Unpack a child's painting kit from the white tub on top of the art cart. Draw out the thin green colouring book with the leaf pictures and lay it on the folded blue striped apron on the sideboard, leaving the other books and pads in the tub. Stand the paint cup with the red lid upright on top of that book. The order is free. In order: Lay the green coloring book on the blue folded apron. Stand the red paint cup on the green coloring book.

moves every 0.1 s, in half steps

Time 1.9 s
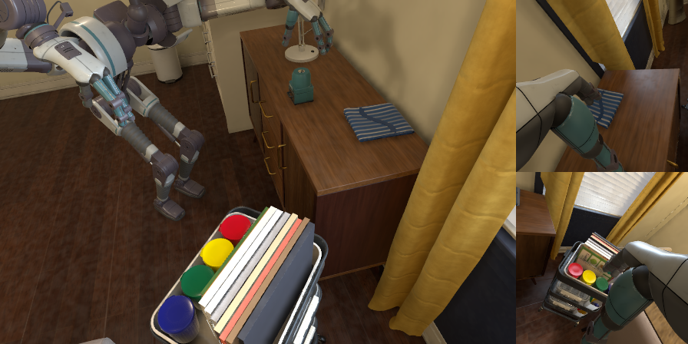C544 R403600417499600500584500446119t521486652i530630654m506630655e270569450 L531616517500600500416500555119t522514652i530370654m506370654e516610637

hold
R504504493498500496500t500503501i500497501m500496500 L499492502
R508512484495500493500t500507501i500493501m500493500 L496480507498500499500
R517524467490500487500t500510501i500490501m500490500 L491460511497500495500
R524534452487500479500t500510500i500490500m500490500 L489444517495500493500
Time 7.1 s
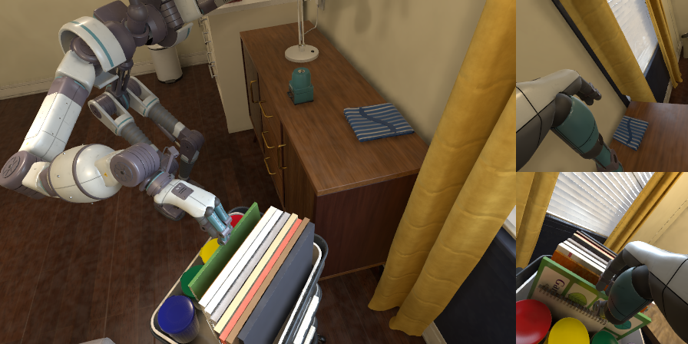C544 R463662369529594482580466450019t521538653i530578654m506578654e322654422 L521559534521597486419526553119t522514652i530370654m506370654e510585644

R514496493
R518512491502500501500m500500499
R513524490503500503500m501500499
R508530494502500504500i500499501m501497500
R507526495502500504500t500503500i500496500m500496500
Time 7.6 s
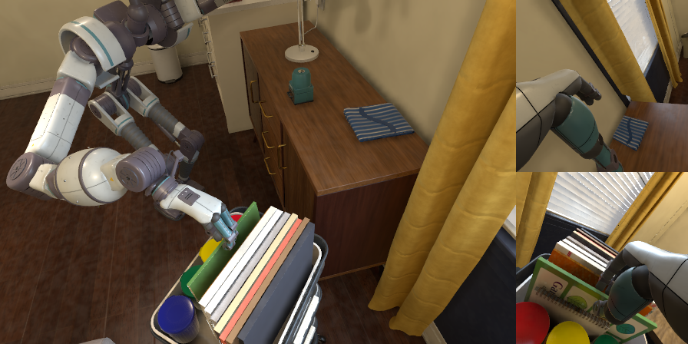C544 R467666367527595483580468450019t521538653i530578655m506577654e326656422 L521559534521597486419525553119t522514652i530370654m506370654e510585643

R508518496503500505500i500495500m500495500
R507508495503500505500t500503501i500494500m500495500
R507508495503500505500t500503500i500495500m500495500
R507504495503500505500t500504500i500494500m500495500
R507504498503500505500t500505500i500494500m500495500
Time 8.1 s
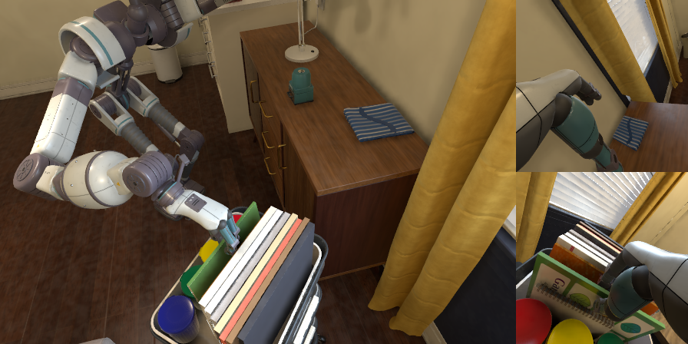C544 R468669366522596486582474449007t521543653i530569655m506569654e331656422 L521559534521597486419526553119t522514652i530370654m506370654e510585643

R504504498t500499500i500495500m500495500
Rt501509497i500494497m500498498
Rt503520493i499488494m500496497
Rt504529489i499485492m500494496
Rt503526490i499484493
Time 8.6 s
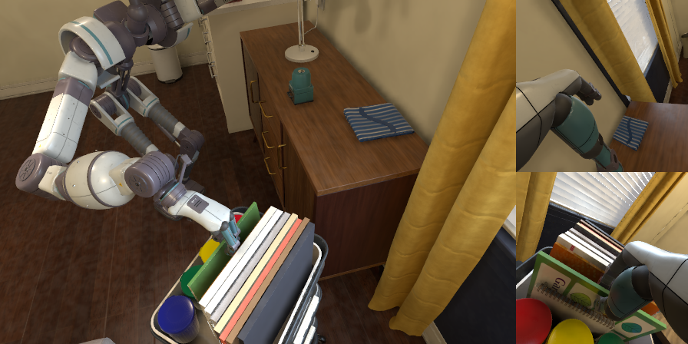C544 R469669366521597487582475449003t521544653i529567654m506568654e332656422 L521559534521597486419525553119t522514652i530370654m506370654e510585643

R500498500i500483493m501492496
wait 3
R500498500
hold
hold
R498482499502500501500
R498464499502500504500
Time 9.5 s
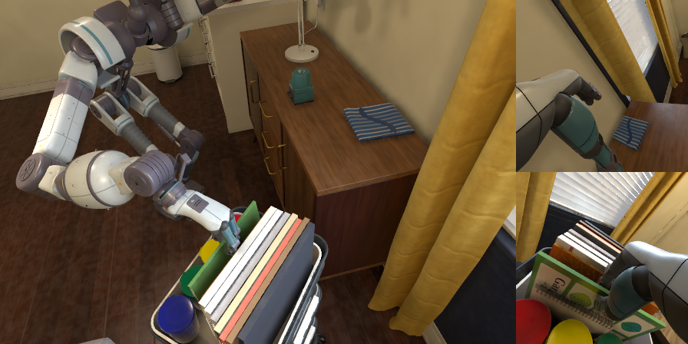C544 R469667365520597488582476448002t521545653i530567654m506568654e333656421 L521559534521597486419525553119t522514652i530370654m506370654e510585643

R499442502502500504500
R499428504502500504500
R497410503503500503500
R497398503503500503500e529456487
R496392502e531452487
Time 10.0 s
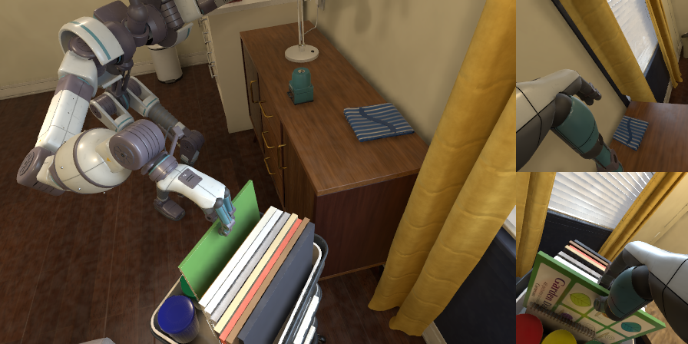C544 R468648366517598490583480448002t521545653i530567654m506568654e339648419 L521559534521597486419525553119t522514652i530370654m506370654e510585643

R496388502500500503500e534452490
R496388505e539450491
R501392508503502503500
R518412525509510502500
R537436543513520500500
